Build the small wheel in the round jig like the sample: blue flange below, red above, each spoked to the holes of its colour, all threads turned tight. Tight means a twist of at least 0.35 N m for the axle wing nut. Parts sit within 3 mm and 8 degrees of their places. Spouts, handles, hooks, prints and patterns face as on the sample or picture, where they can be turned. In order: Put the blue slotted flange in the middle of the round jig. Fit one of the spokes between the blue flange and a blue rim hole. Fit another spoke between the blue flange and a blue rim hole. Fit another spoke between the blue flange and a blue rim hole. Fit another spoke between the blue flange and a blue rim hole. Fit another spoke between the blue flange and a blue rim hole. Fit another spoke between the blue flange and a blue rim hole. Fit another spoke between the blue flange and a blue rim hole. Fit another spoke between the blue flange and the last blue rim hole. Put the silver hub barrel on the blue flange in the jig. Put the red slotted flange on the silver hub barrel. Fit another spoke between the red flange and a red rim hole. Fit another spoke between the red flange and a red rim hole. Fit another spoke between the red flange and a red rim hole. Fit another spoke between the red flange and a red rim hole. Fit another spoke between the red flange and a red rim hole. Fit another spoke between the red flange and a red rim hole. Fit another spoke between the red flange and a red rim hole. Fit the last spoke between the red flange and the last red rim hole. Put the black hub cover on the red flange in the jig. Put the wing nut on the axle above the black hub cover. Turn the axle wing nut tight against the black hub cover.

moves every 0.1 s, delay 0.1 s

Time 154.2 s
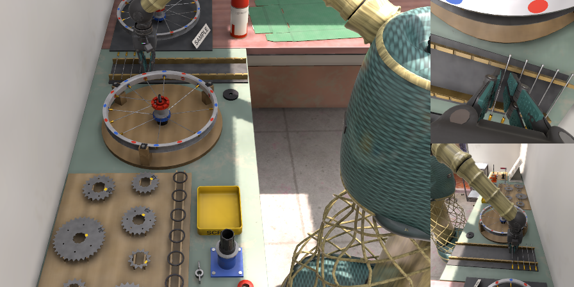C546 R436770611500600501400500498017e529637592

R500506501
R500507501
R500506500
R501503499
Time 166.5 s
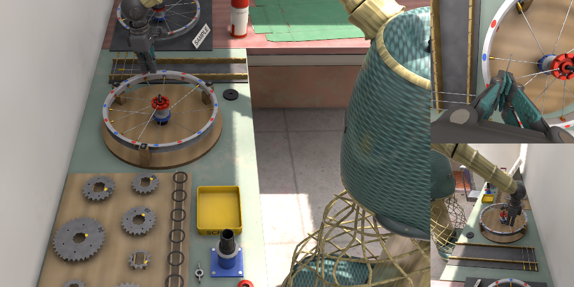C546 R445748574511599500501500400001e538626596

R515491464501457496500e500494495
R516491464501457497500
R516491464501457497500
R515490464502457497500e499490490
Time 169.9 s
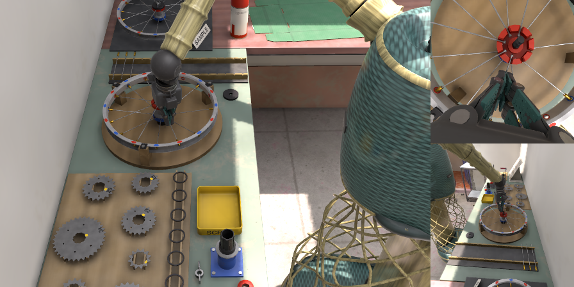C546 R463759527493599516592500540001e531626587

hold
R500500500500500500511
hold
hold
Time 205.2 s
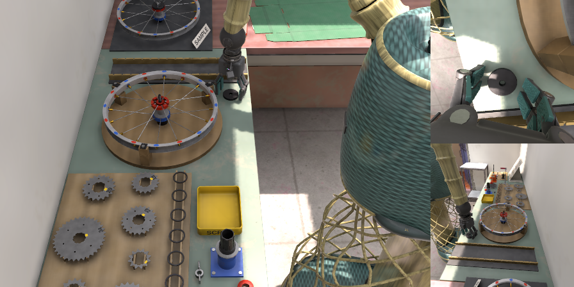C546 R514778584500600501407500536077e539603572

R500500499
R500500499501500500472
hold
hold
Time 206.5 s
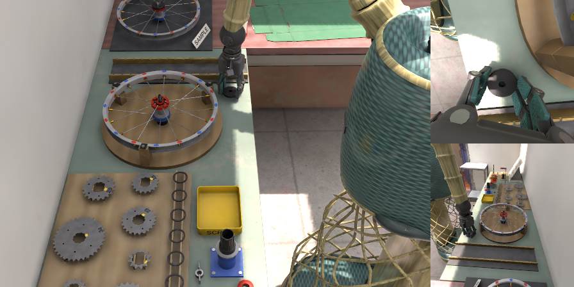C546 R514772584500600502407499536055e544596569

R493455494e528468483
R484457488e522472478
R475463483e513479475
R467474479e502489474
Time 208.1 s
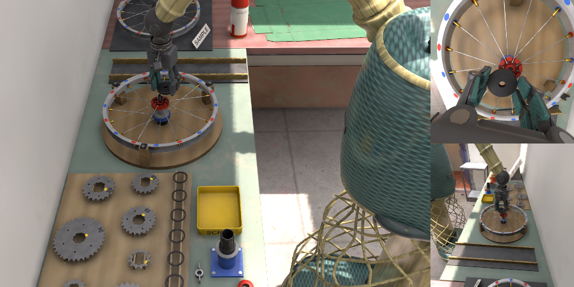C546 R458743545500600501407500536055e535594531

R494503496
hold
hold
hold
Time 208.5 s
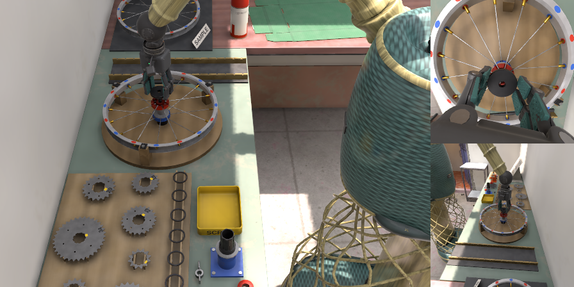C546 R455744544500600501407499536055e534595531

hold
hold
R500501500
R500502500
R500504500
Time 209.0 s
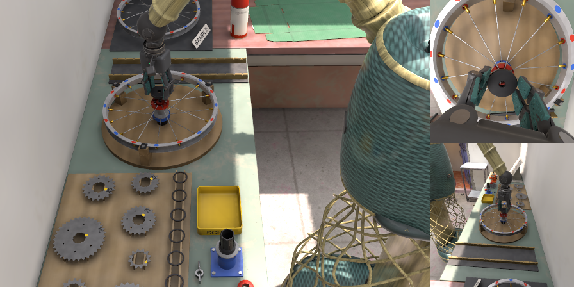C546 R455744544500600501407499536055e534595531

R501505499
R501506499
R500505500
R500505500
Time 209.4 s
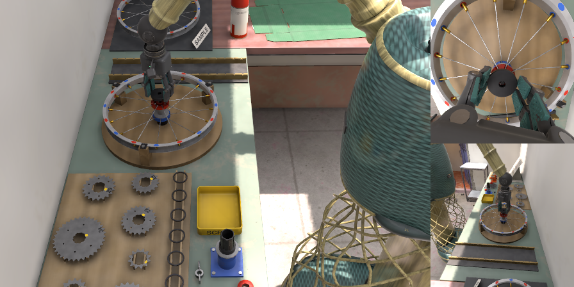C546 R456747544500600501407499536055e532597531

R500505500
R500505500
R500505500
R501505499
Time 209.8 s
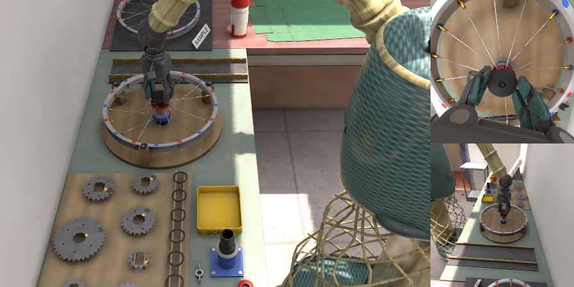C546 R455749544500600501407500536055e531598531

R500505499
R500505500
R500506500
R500506500
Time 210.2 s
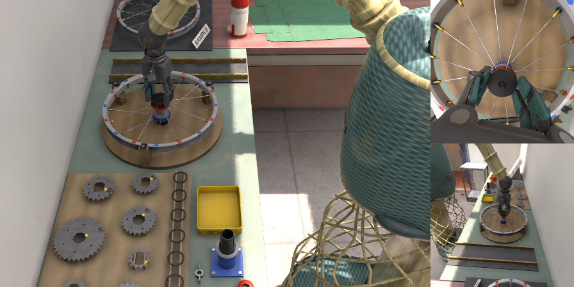C546 R455752544500600501407500536055e530600531

hold
hold
R501500500500500500517
hold
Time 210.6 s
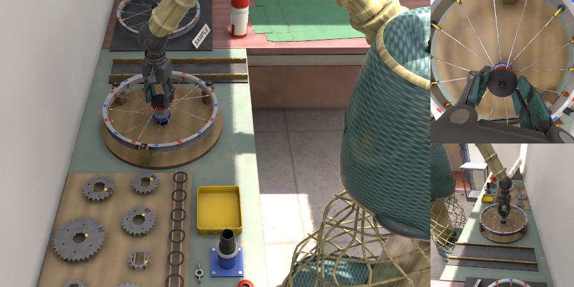C546 R456752544500600501407499536058e529600531

hold
hold
hold
hold
R500496498500499500500
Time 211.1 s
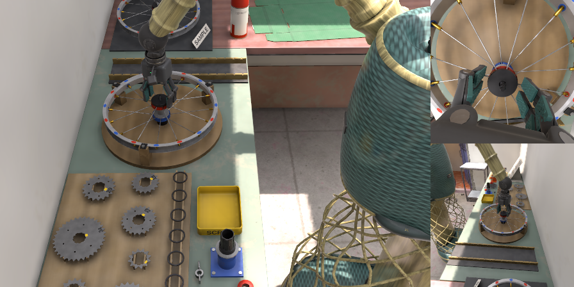C546 R456752544500600501407500536072e529600531

R501492496500497501500
R503489488500492501500
R505488479500486500495
R507491468500478501500
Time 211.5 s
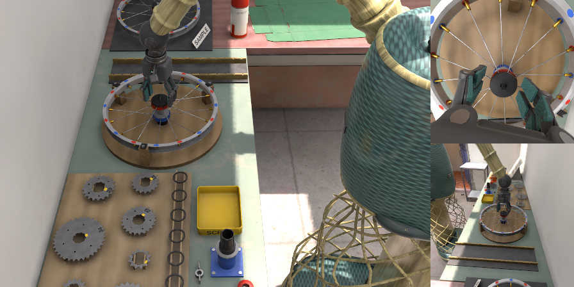C546 R456749540499600501404499528072e531598531

R509496460500471501493e508492498
R511502454500467501500e505495498
R511504452500466502497e502498498
R511506452499466502500e500499498
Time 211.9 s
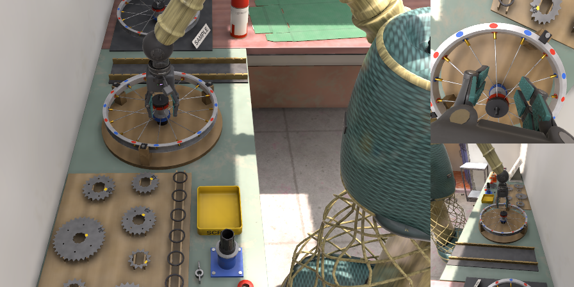C546 R461749520497600500403497477060e535594528

R511506451499466501496e498502498
R511506451499466501500e496504499
R511506452498465501496e495505499
R512506452498465501500e494507500
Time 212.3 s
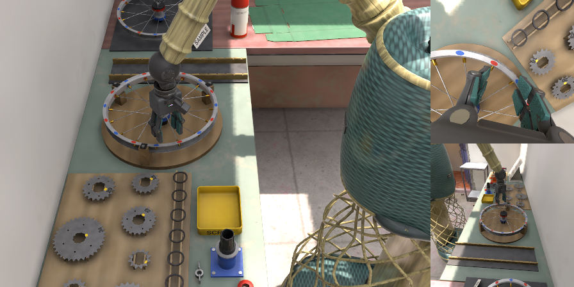C546 R466751498496600497428495431053e534595526

R512507451498466501497
R511506452498466500500
R511506452498466500496
R511506452498465501500
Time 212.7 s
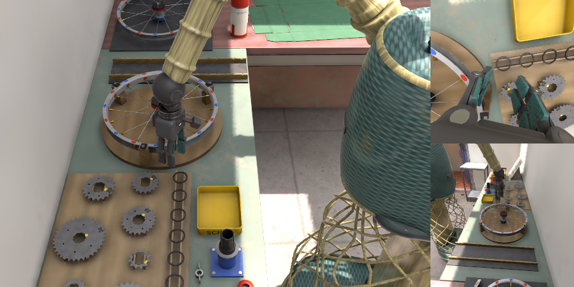C546 R471754477498600493472493404046e530600525

R512507452498465500496
R512506452498466500500e484519499
R511506452498466500497e483521498
R511506453498466500500e483523495
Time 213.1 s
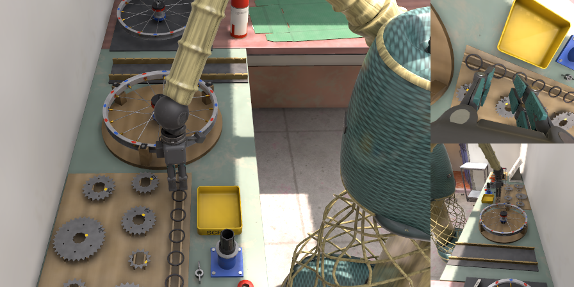C546 R477757456502600491525491404039e523607522

R512507452498466499496e483526492
R511507452499466499500e483527489
R511507451499466499496
R512506452498466499500
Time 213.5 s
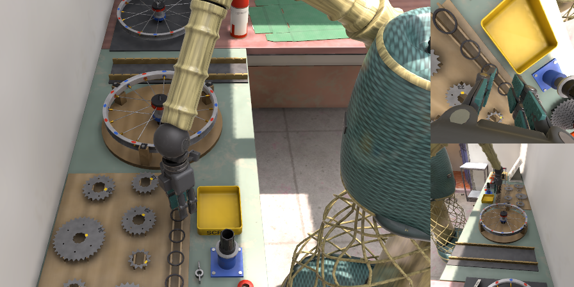C546 R482760434508599493570489429032e516619517

R512507452498465499496
R512507452499465499500
R512508453499466499500e488532474
R511510457499470499500e490531474
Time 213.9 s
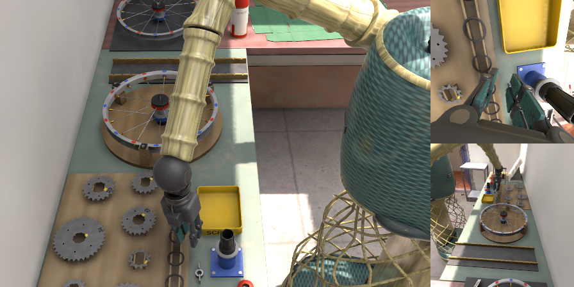C546 R487763416513599497594487469028e511629509

R510514464499474499497e492529474
R508515475499482500500e495523479
R506515484500489500500
R503512493500494500500
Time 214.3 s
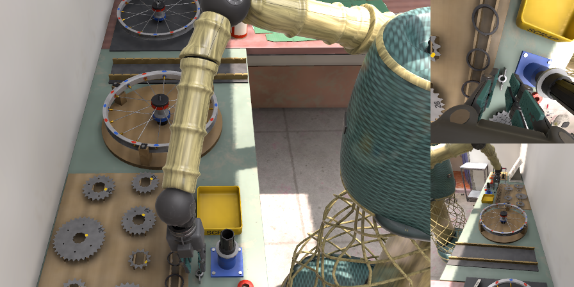C546 R491770401515599501599485504025e508643496

R501507499
R501503501
R501501500
hold
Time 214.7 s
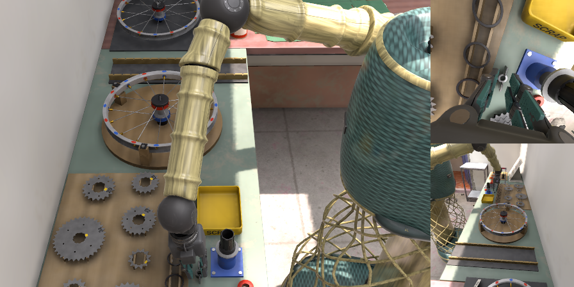C546 R491772401515599501599485506025e508644495

hold
hold
hold
R501502501500500500494
R503506501500499500490
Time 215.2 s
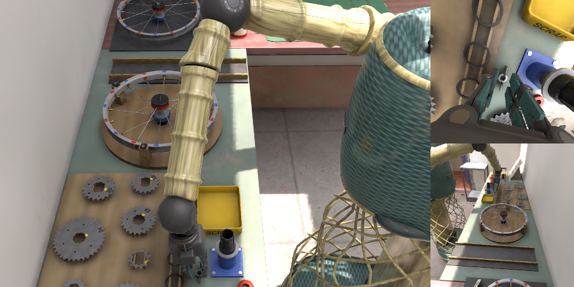C546 R491772400515599501599485506025e508644495

R504509501e496510502
R503510501500499500500e495512505
R501508501e495512505
R501506500e496511506
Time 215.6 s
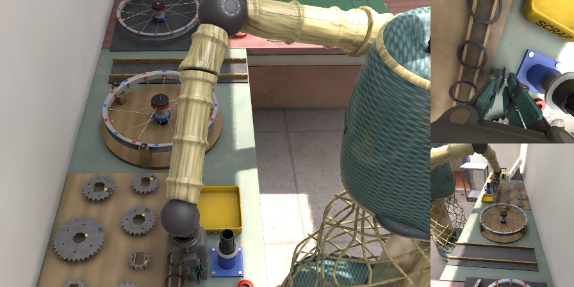C546 R493776401515599502599485507015e506649497

Re497508504
hold
R500502500500500500486
hold
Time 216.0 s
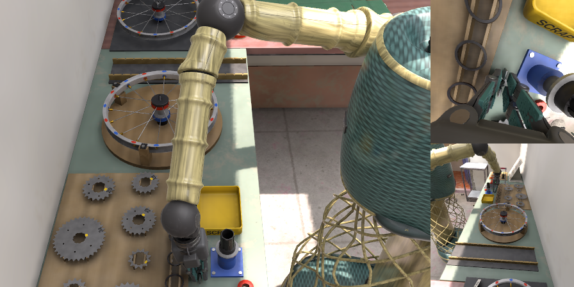C546 R493776401515599502599485507013e505651498

hold
hold
hold
hold
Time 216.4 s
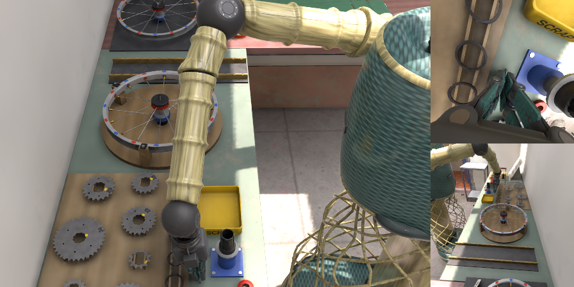C546 R493776401514599502599485507004e505650498

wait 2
R500498500
R499493502
R496484508
R494477516
R491475527500500501500
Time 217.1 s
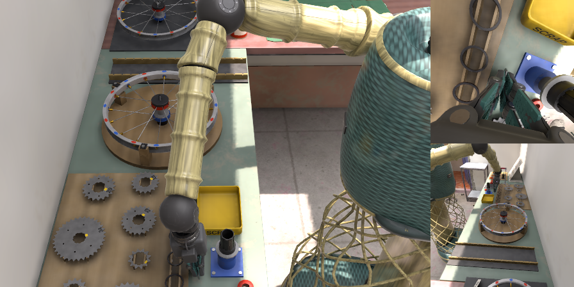C546 R491770405514599502599486507004e506646502

R489478537500500501500e502481536
R487482545500500501500e502483543
R488487549500500501500e503485543
R488489551500500501500e505485543
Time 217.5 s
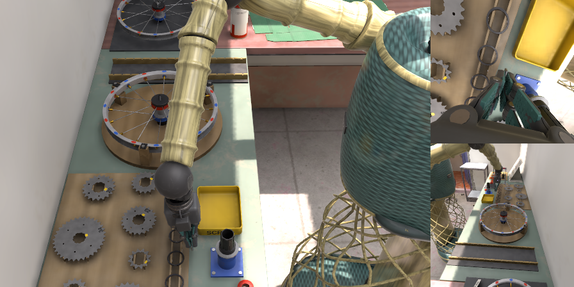C546 R486762423512599501599488507004e507638519

R488490551500500501500e506487543
R488490550500500501500e508487542
R488490550501500501500e509488541
R488490551501500502500e510491541
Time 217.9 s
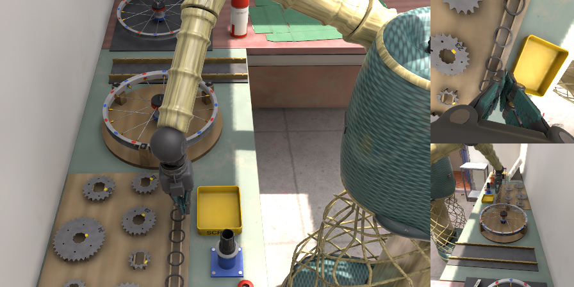C546 R480758446510599501599490507004e510632539

R488489551
R488490550500501501500
R488490550500501501500e515491540
R487489551501500502500e516493540
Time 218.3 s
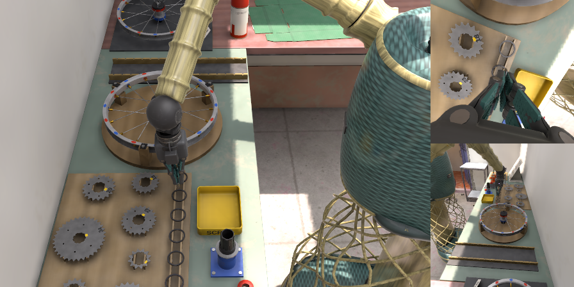C546 R474753468508600500599492506004e516628557

R488489551e516496539
R488490550500500501500e517497538
R487490550500500502500e518497536
R487490550e519497535
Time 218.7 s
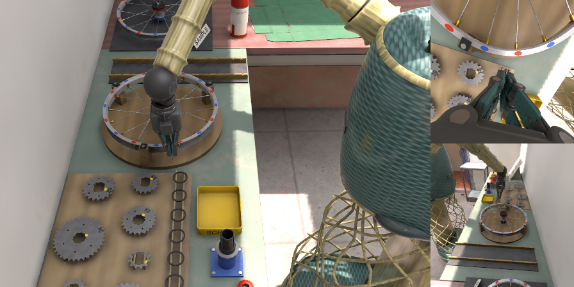C546 R469749488506600500600494506004e522627571

R488490550501500501500e520498533
R488490551501501502500e521500533
R488489550
R488489550500500502500
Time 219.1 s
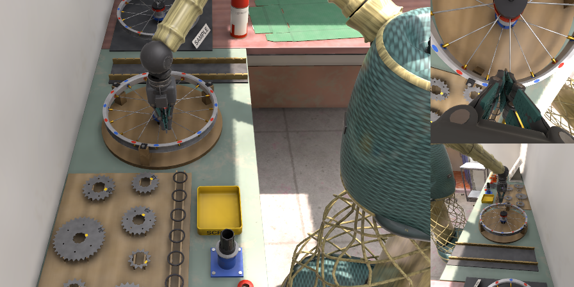C546 R464745511503600501600497506004e531626586

R487490550e520503529
R488491548500500501500e518505527
R488493546501500501500e517505524
R491496537501500502500
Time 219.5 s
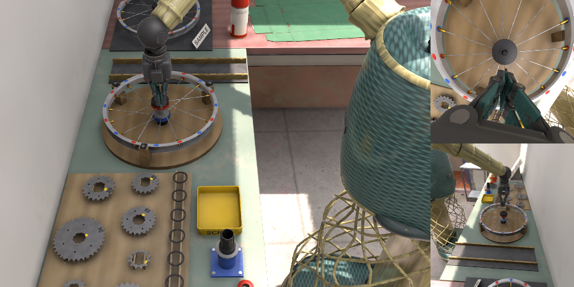C546 R458740533501600500600499506004e540627600

R494500526
R496501515
R498502506
hold
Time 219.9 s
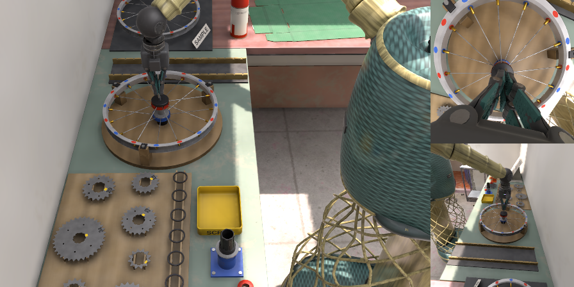C546 R455741543500600501600500506004e544629606

hold
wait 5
R500501499
R500502499
R500504500
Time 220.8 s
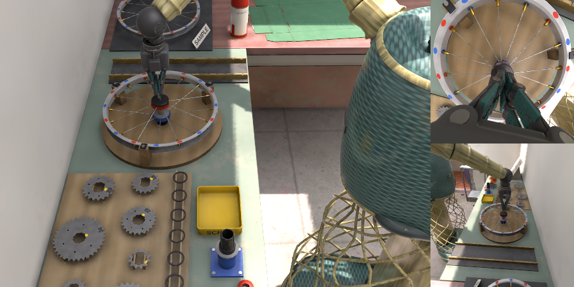C546 R455741543500600501600500506004e544629605

R500505500
R500506499
R500506499
R500505500
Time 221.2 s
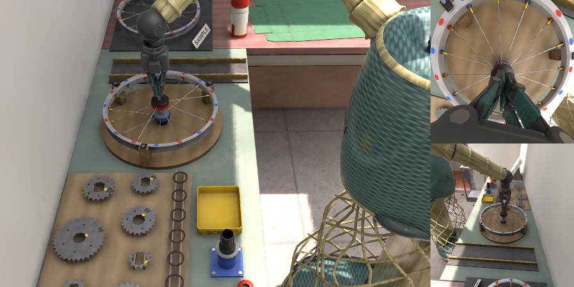C546 R455743543500600501600500506004e543630605

R500505500
R501505500
R501505499
R500500499
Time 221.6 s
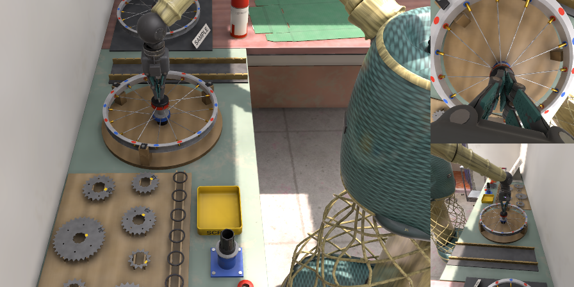C546 R455746544500600501600500506004e542631605

hold
hold
hold
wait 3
R500500499500509500500
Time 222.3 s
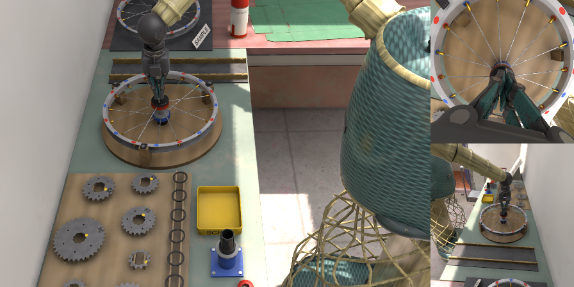C546 R455746544500600501600500506004e542631605

R500500498500523500500
R500500498500532500500
R500500498500535500500
R500500498500535500500
